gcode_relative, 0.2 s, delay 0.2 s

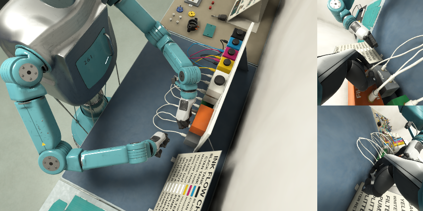R 523 -163 87, 43 0 -90, -1 100 0, 11, tips 18 29 106, 17 65 108, 7 44 74. L 570 -31 138, 42 0 -91, 0 100 0, 0, tips 18 -36 106, 19 -57 107, 7 -45 63. Base. Camera 571 -446 1088, -14 41 -90, 90 43 6

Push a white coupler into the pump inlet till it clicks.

T1 G91 G1 X0.0 Y0.0 Z0.0 A0.0 B0.0 C0.0 S11.2
T2 G91 G1 X5.0 Y0.7 Z4.0 A0.0 B0.0 C0.0 S0.0
